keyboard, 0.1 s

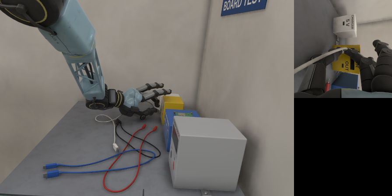R 57 320 933, 80 28 53, 34 -94 -2, 1, tips 0 -14 176, 30 94 176, 0 11 178, -30 94 177. Camera 378, 2 29 96, 100 -7 0

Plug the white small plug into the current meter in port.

> d1 s1 x1
